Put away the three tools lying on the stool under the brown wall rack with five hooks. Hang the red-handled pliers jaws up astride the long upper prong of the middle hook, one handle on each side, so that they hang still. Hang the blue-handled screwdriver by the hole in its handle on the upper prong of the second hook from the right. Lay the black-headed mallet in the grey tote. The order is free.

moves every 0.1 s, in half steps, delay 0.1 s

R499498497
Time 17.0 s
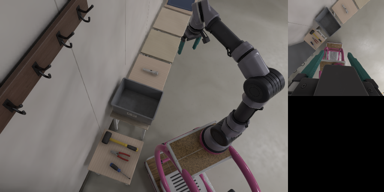C562 R573717429500600500591500542080e628666350

R496506495
R489520491502498501500
R478542483503494502500
R468562476504492505500
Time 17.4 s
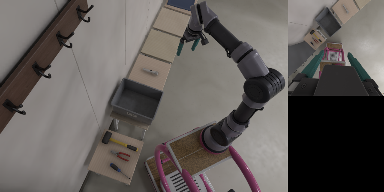C562 R571720429499600500590500543080e628666350

R460580470504490505500
R453588469504490505500
R452592468504488505500
R451594465506488506500
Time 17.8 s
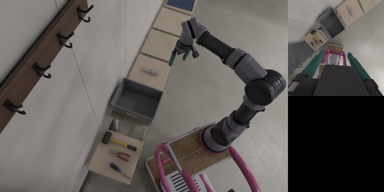C562 R562738423496600503587502550080e628666348

R453594466506488506500
R452592468506490506500
R452592468506490506500
R453592466506488506500
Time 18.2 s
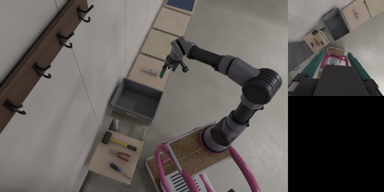C562 R552758417492600506582503557080e626667349

R453594466506488506500
R453592466504488508500
R452592468504488508500
R452594468506490506500
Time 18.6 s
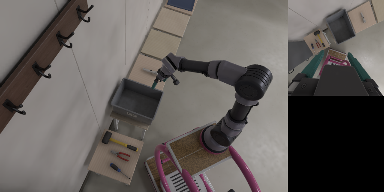C562 R542779410487599508577504564080e619668354

R453594466506490506500
R453592466506488506500
R452592468506488506500
R452592468504488505500
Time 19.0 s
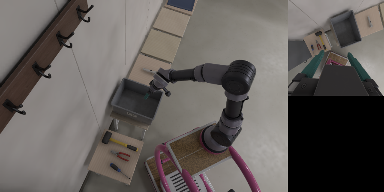C562 R531799404483598511571504570080e608672361

R453592469504488505500
R452594468506488506500
R453592466504490508500
R453592466504490508500
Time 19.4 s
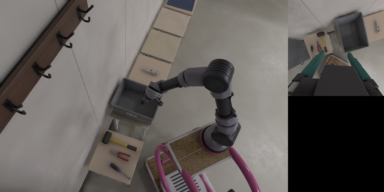C562 R521820397479597512565505576080e591679367

R453592469506488506500
R453592466506488506500
R453594466506488506500
R452592468506488506500
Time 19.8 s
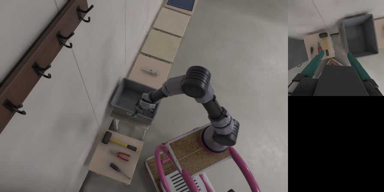C562 R510840390473595513558505581080e571691366

R453592469506490506500
R453592469506490506500
R453592469506488506500
R453592469506488506500
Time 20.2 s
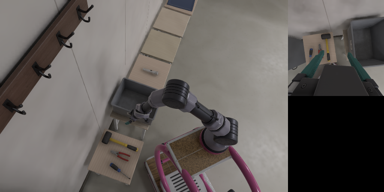C562 R500860384469594514551504586080e552707359

R453592466506490506500
R453592466506490506500
R455592467504488508500
R457592471504488508500
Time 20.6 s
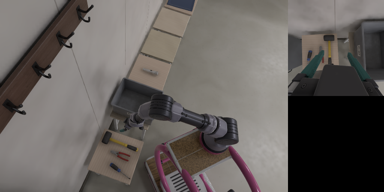C562 R490881377464592515543502590080e538727351

R460594473506490506500
R463598473504492505500
R467602478504492505500
R472604481502494504500
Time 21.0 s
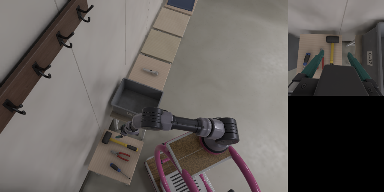C562 R481902372460590515537501593080e530749344

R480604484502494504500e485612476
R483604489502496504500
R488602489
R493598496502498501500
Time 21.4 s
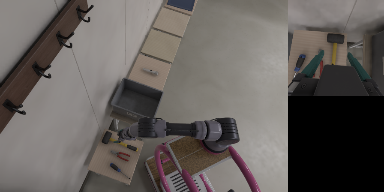C562 R476925369458589515533500594080e526772340

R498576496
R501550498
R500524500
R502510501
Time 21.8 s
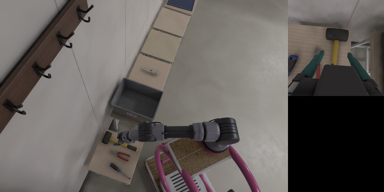C562 R476940368457589515532500595080e528790339

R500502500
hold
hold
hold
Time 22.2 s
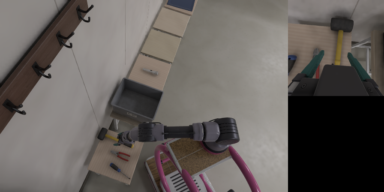C562 R475941368457589515532500595080e528792339

hold
hold
R503496499
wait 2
R500496500499500502476
R491498506501502503500
R482502512503502507500
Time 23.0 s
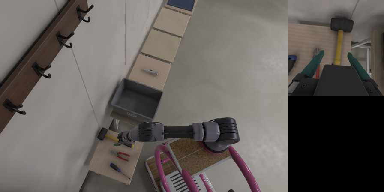C562 R476940368457589514532500595080e528792340

R471508522503502509500
R464510529504504512500
R468506527502504511500
R478504514502502508500
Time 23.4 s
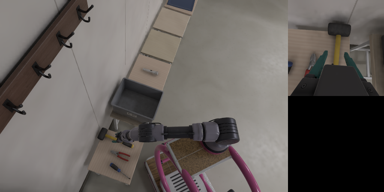C562 R470942373452586517535500594056e529797340

R488500511
R495500504
R499498502502500501500
hold
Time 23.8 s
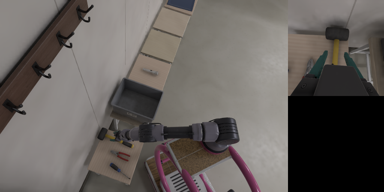C562 R466943375449584518535501594056e529800341

hold
hold
R491504503
R481514507
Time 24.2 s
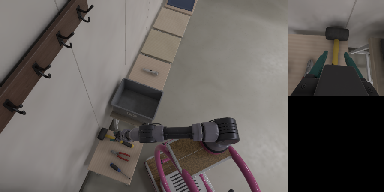C562 R466943375449584519535500594056e530800340

R471526512
R465536513
R468540512
R474540509
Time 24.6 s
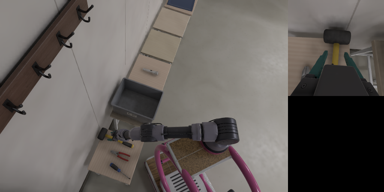C562 R460950378449584519535500594056e532809344

R479532505
R485522504
R492508504
R499500502
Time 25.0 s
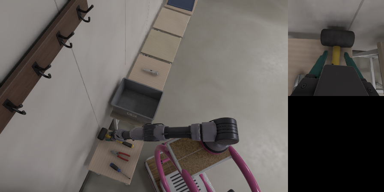C562 R456957379449584519536500593056e537821348

hold
R501498498500500500460
R501498498500500500460
R501498498502500501460
hold
R500496500500500500500
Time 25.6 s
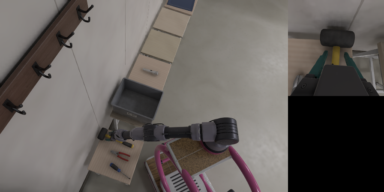C562 R455957379449584519535500594056e538822348

hold
hold
R501498498500500500460
hold
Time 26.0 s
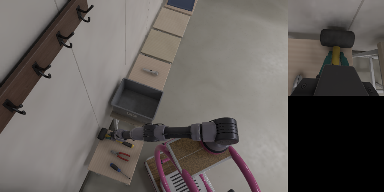C562 R455957379449584519535500594023e538822348

hold
hold
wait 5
R501482498
R501464498
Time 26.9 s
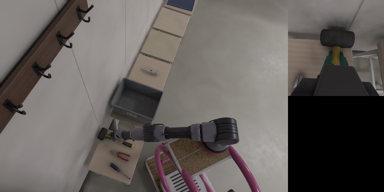C562 R455957379449584519536500593023e538822348

R497434501
R502408501
R500390500
R502386501
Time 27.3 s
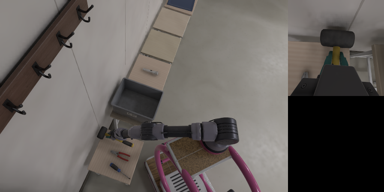C562 R456945379449584519535500594023e532807347

R504386505
R507384512e487386501
R514388526e494390513
R521396541
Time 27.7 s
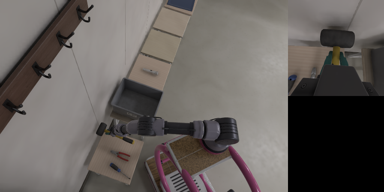C562 R456923380449584519535500594023e527782346

R532412560
R541428576
R546450589
R550468594
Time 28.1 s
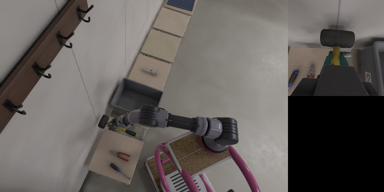C562 R463905392449584519535500594023e528763356

R552484598
R552494598
R554502596e528504584
R554502596e530508581
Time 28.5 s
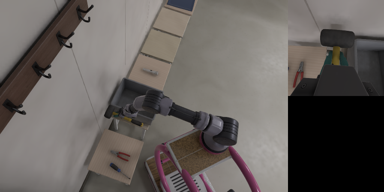C562 R473902412449584519535500594023e534758375

R552502595
R552502595
R554504596
R553502593
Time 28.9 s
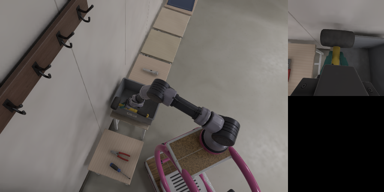C562 R485903432450584519535500594023e542760393

R550500591
R545500581e549514567
R533500558501502503500
R521498533
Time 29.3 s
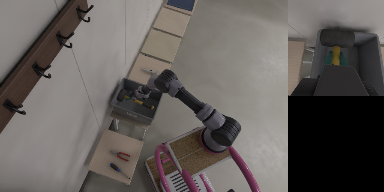C562 R495905451450584519535500594023e553762410

R508496517
R504494508
R503494502
hold
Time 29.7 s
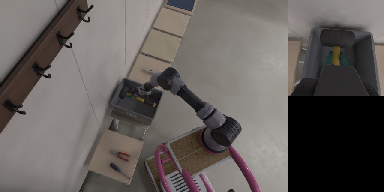C562 R498906456449584519536500593023e557763414

hold
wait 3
R499496497
hold
R499494497
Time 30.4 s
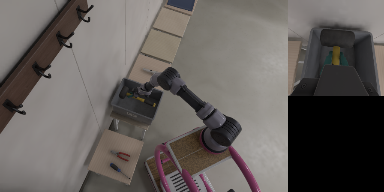C562 R498906456449584519536500593023e557763414

hold
hold
R503508499500498500500
R503524499
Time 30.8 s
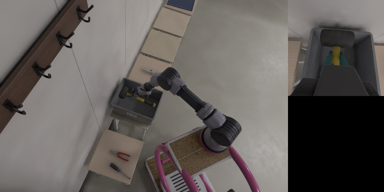C562 R498906456449584519536500593023e557763413

R503548499502498501500
R498566499502496501500
R501584498
R503590499e504598498
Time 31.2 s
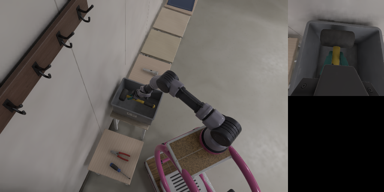C562 R498918456449584518534500594023e557774415

R501594498e506604492
R501594498e514606493
R501590498e522606493
R501582498e527602492
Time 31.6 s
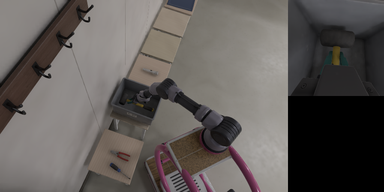C562 R498939456449584518533500594023e559795414

R502566501e526584491
R502548501
R500530500
R500524500500500500533
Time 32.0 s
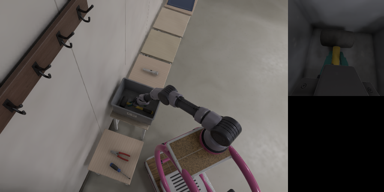C562 R498953456449584518534500594023e565813413

hold
R500502500
hold
hold
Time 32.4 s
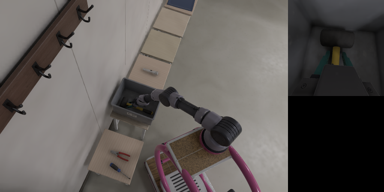C562 R498956456449584518533500594054e567818412

hold
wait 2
R500482500
R500462500
R500434500
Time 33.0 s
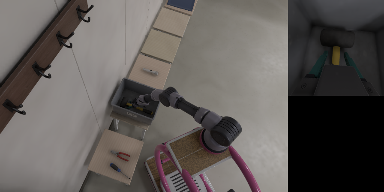C562 R498955456449584518533500594056e567817412

R501416498
R500398500
R502392497
R499388497e476382500
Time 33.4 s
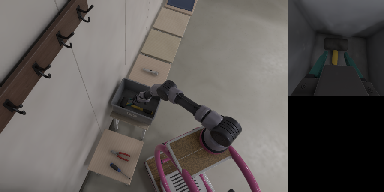C562 R498939457449584518534500594056e560798415

R501390496
R501390488
R500396476499500497500
R497408450497500493500
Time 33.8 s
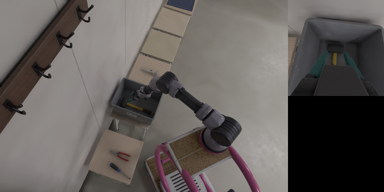C562 R498916456449584518534500594056e557773414

R500428425497500491500
R500454403496500488500
R499478393494500487500
R499492391494500487500e456470422
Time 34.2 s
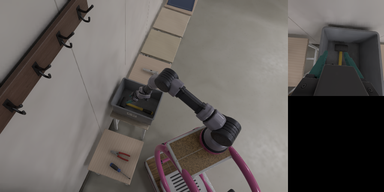C562 R498900441454587517534500594056e551754404

R500498389494500487500
R499500386496500488500
R501500390496500488520
R501502387496498485500
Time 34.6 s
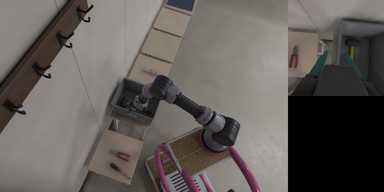C562 R497900418462592514534500594056e541749388

R500504389494500487500
R497502390496500488500
R499502391496500488500
R500504389496500488500
